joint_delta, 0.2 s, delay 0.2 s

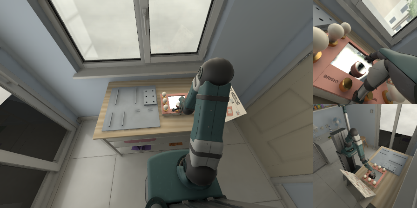R joints 12 36 133 -40 0, 545 -86 805, 24 -5 -97, 95 -20 24, 96, tips 12 -30 114, 24 106 124, 6 106 125. Torso joints 583. Base. Head -5 52. Camera 11 166 1528, 62 -6 -79, -9 -100 0

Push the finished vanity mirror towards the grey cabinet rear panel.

R490539398553502486t508541514i500500500m500500500 B500500500
